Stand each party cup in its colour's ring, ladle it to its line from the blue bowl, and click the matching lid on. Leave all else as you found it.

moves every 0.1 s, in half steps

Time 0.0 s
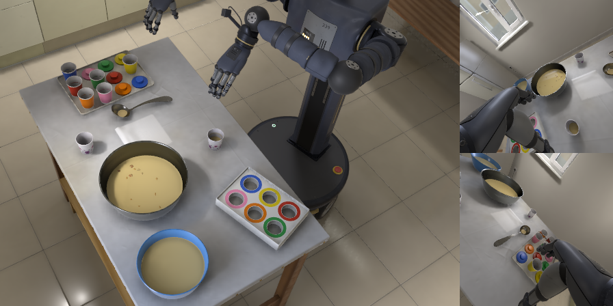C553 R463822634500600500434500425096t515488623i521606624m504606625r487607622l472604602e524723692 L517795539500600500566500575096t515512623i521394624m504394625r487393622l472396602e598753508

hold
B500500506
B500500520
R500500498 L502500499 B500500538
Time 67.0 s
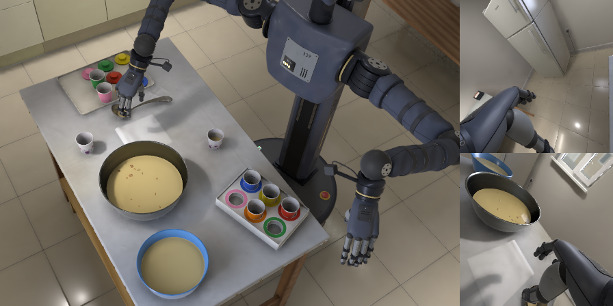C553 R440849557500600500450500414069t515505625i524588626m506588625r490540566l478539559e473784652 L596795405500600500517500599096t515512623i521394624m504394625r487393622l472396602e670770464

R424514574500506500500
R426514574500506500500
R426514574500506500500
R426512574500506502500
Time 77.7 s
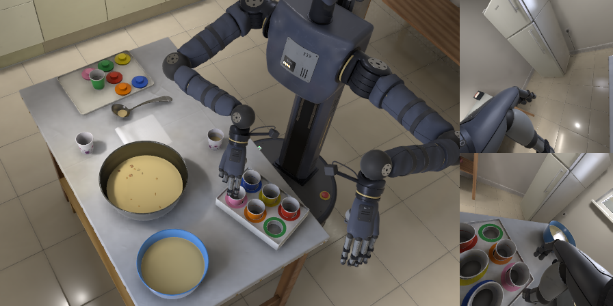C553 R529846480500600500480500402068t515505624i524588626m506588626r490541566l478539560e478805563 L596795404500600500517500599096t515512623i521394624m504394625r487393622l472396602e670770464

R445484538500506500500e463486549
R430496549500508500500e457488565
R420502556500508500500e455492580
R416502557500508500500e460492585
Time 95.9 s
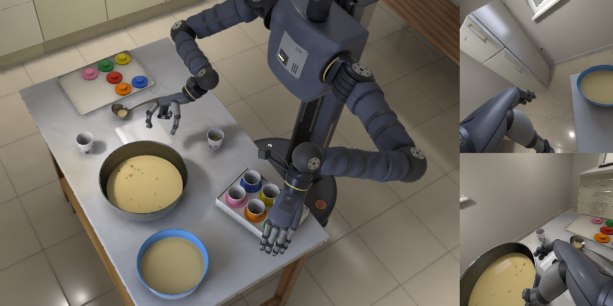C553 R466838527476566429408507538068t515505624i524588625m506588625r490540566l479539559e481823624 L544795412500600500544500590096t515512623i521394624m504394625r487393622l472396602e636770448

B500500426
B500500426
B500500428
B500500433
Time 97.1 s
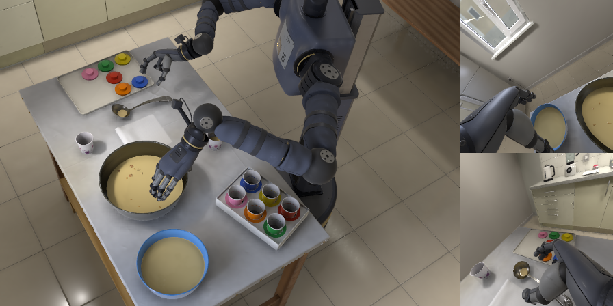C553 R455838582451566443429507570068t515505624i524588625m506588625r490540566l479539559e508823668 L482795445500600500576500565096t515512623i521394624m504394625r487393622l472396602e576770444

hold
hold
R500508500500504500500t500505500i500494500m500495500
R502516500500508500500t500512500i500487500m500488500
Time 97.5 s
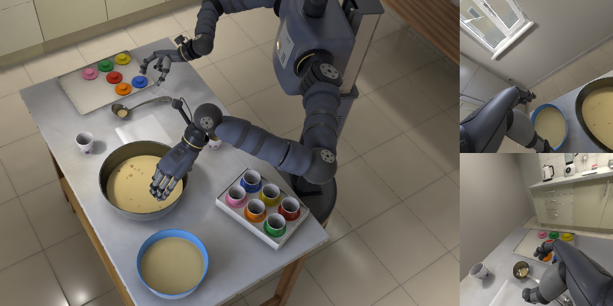C553 R455839582450566444431507572064t515507624i524585625m506586625r490540566l479539559e508824667 L482795445500600500576500565096t515512623i521394624m504394625r487393622l472396602e577770444

R504530501500516500500t500512500i500487500m500488500
R502544500500524500500t500511500i500490500m500489500
R502554500500528500500t500503500m500495500
R504558501500530500500t500502500i500497500m500496500
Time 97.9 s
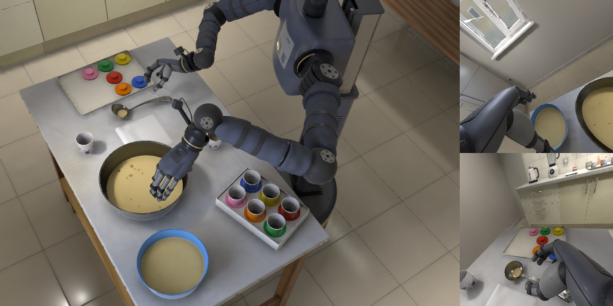C553 R455848582442566453442507581040t515518624i524573625m506574625r490540566l479539559e510830661 L482795445500600500576500566096t515512623i521394624m504394625r487393622l472396602e577770444

R502558500500530500500t500503500e523542456
R502556500500530500500i500498500m500498500e537552451
R501550502500526500500i500500501m500499500e543550453
R503542503500522500500i500501500m500501500e539540460
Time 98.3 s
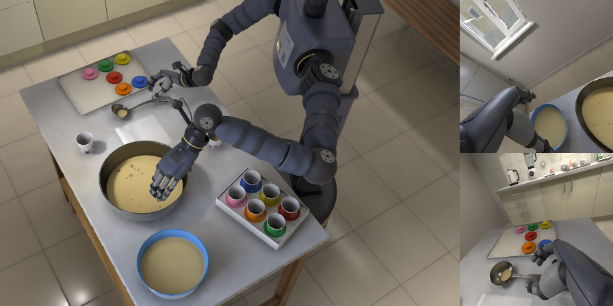C553 R455860583433566467461507592036t515521624i524572625m506572625r490540566l479539559e517840651 L482795445500600500576500565096t515512623i521394624m504394625r487393622l472396602e577770444

R502526500500514500500i500501500m500501500e528528472
R500514500500508500500e516516484
Re508506494
hold
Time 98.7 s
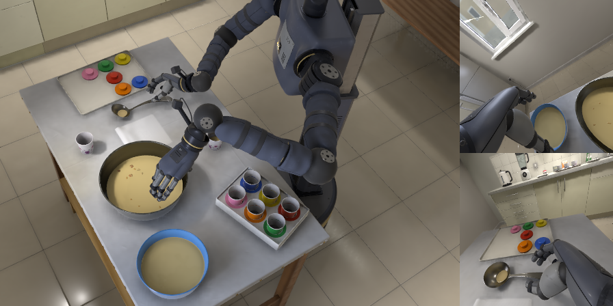C553 R455864583430566472469507595036t515521624i524572625m506573625r490540566l479539559e521844646 L482795445500600500576500565096t515512623i521394624m504394625r487393622l472396602e577770444

hold
R502506500
R502512500e515512498
R502520500e529522493
R504526501e533522492
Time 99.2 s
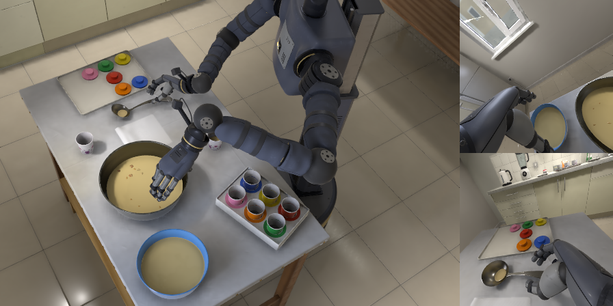C553 R455867583431566472468507595036t515521624i524572625m506573625r490540566l479539559e524847646 L482795445500600500576500566096t515512623i521394624m504394625r487393622l472396602e577770444

R504528501e528518495
R502524500e522514495
R500522500
R500522502
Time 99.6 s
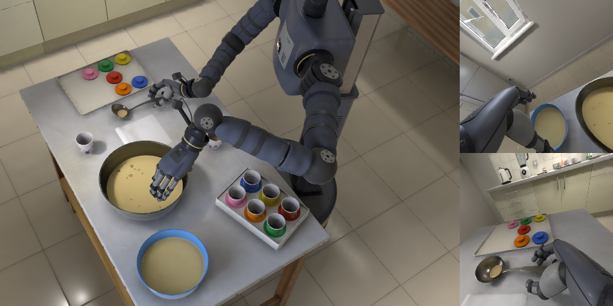C553 R456872583431566472468507595036t515521624i524572625m506573625r490540566l479539559e529850644 L482795445500600500576500565096t515512623i521394624m504394625r487393622l472396602e577770444

R500518500
R500514500
R500510500500500500500
Rt500504500i500496500m500496500
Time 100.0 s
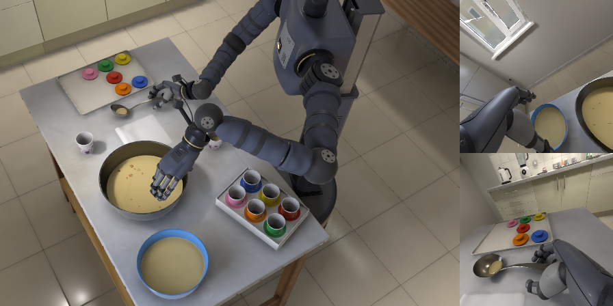C553 R456874584431566472468507595036t515521624i524572625m506573625r490540566l479539559e530850644 L482795445500600500576500565096t515512623i521394624m504394625r487393622l472396602e577770444

Rt500505500i500495500m500495500
Rt500505500i500495500m500495500
Rt500505500i500495500m500495500
Rt500504500i500499500m500495500
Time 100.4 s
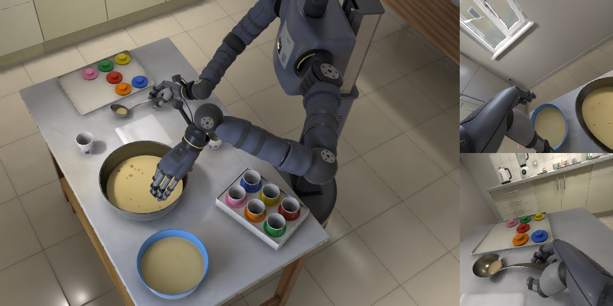C553 R456874584431567472468507595026t515527624i524568626m506567625r490540566l479539559e530850644 L482795445500600500576500565096t515512623i521394624m504394625r487393622l472396602e577770444

Rt500504500m500495500
Rt500504500m500495500
R500508498t500504500m500495500
Rt500504500m500495500
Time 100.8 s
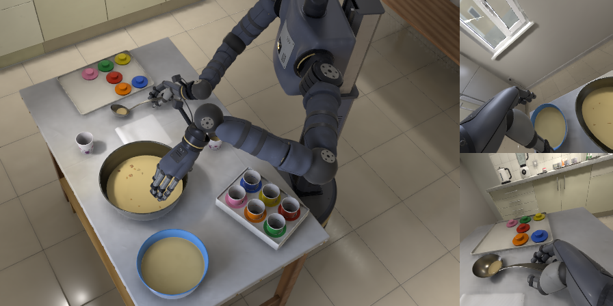C553 R456874584431567472468507595018t515532624i524568626m506561626r490540566l479539559e530850644 L482795445500600500576500565096t515512623i521394624m504394625r487393622l472396602e577770444

Rt500504500m500494500
Rt500504500m500500499
Rt500504500m500501499
Rt500504500
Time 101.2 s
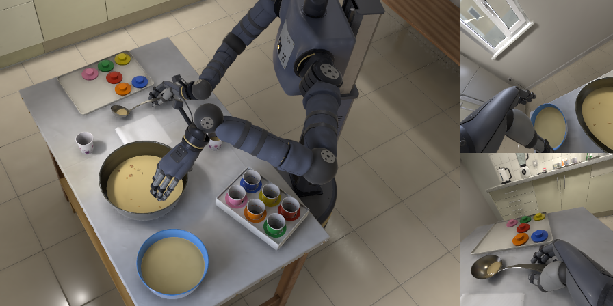C553 R456874584431567472468507595013t515536625i524568626m506559625r490540566l479539559e530850644 L482795445500600500576500565096t515512623i521394624m504394625r487393622l472396602e577770444

Rt500504500
Rt499504500
Rt499505500
Rt500503499i499497500m500498500
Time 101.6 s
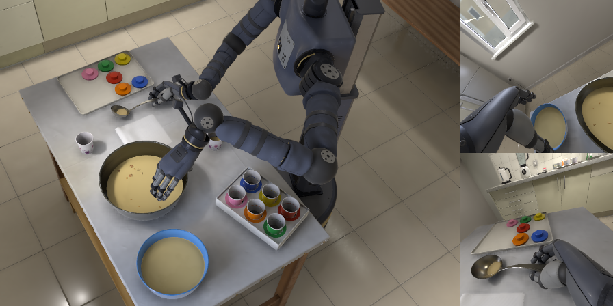C553 R456874584431567472468507595009t515540625i524568626m507560625r490540566l479539559e530850644 L482795445500600500576500565096t515512623i521394624m504394625r487393622l472396602e577770444

Rt501504498i499496499m500497499r500501498l500500498
Ri500496499r500500497
Rm500497499l500500497
Rt500504499r500500497
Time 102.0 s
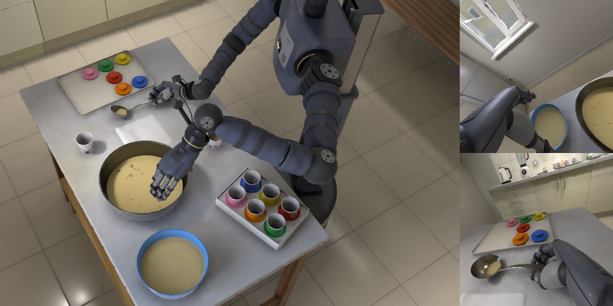C553 R456875584431567472468507595006t515541624i524565625m507558625r490540564l479540557e530850644 L482795445500600500576500565096t515512623i521394624m504394625r487393622l472396602e577770444

Rl500501498
Rm500499500r500501498
hold
hold
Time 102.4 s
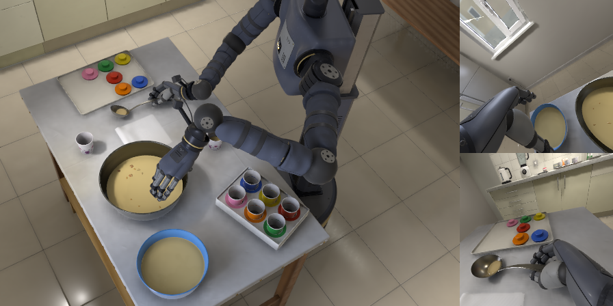C553 R456875584431567472468507595006t515540624i524565625m507557625r490541561l479541555e530850644 L482795445500600500576500565096t515512623i521394624m504394625r487393622l472396602e577770444

hold
R500500500
R500492500500498500500e509506496
R500480500e514508493
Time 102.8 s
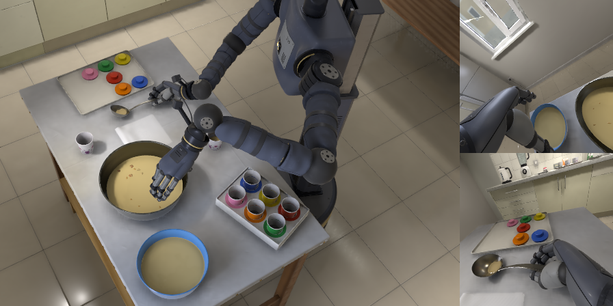C553 R456874584431567472468507594006t515541624i524565625m507557625r490541561l479541555e531851644 L482795445500600500576500565096t515512623i521394624m504394625r487393622l472396602e577770444

R500468500500496498500e505502497
R500464500500494498500e493496504
R500464502500492498500
R498462501502486499500
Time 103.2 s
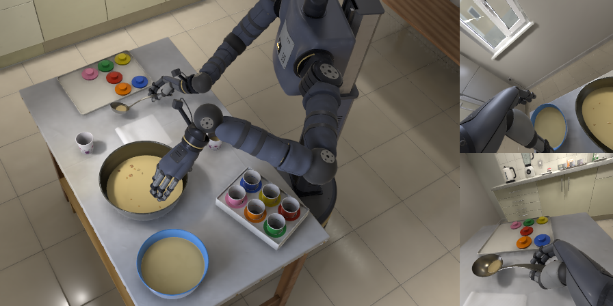C553 R456867583434569469463507593006t515541624i524565625m507557625r490541561l479541555e530851645 L482795445500600500576500566096t515512623i521394624m504394625r487393622l472396602e577770444

R498458501505482497500
R500458502505480497500
R500458502505478497500
R497460503505476497500
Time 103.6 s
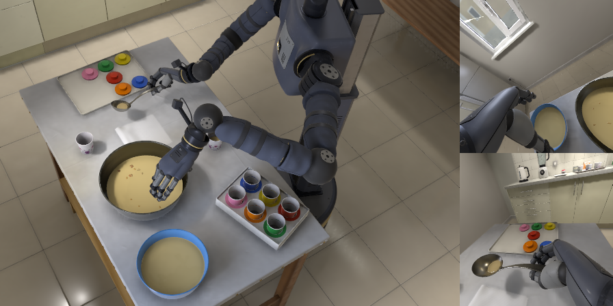C553 R456858583441572462450504586006t515541624i524566625m507557625r490541561l479541555e527848649 L482795445500600500576500565096t515512623i521394624m504394625r487393622l472396602e577770444

R498460501505476497500e477478527
R498458501505478497500
R498460501503478495500
R498460501503476495500
